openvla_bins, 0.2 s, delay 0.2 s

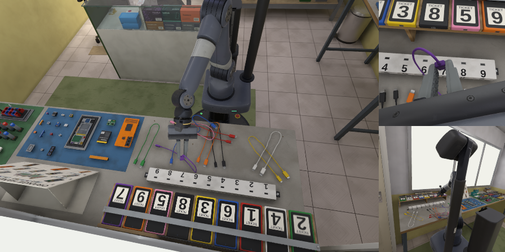R -30 116 808, -3 97 24, -98 1 -17, 15. Base. Camera 908, -8 -54 -84

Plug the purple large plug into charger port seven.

128 154 144 128 143 133 1 128 128 128
